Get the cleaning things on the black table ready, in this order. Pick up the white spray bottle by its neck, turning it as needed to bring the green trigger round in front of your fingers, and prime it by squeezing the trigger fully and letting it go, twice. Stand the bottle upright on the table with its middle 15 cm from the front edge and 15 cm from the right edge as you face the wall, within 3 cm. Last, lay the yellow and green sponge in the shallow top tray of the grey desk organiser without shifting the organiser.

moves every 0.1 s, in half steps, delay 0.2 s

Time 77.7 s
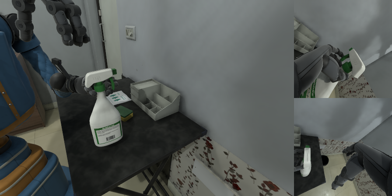C528 R457504323500600500598500479096t517487622i529606623m506607625r482607621e394477263 L465546355556499417417498444039t513482624i527411625m506443626r487460560e377583436

Lr500500497
Lt508467490i499514499m500519489r500500497
Lt509467490m500502498
Lm500494499
Lm500494499
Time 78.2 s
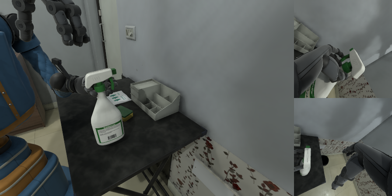C528 R457504323500600500598500479096t517487622i529606623m506607625r482607621e394477263 L465546355556499417417498444036t512481623i527413625m506443626r487459560e377583436

Lt508473492i499517499m500494499
Lt508478493i499518499m500494499
Lm500494498
Lm500493499
hold
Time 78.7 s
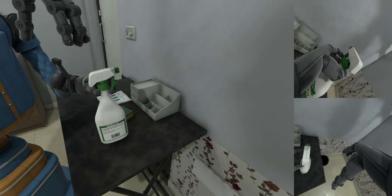C528 R457504323500600500598500479096t517487622i529606623m506607625r482607621e394477263 L465546355556499417417498444032t513469622i527412625m506429626r487459558e377583436

hold
hold
Lm500507499
Lm500507501
Lm500507501
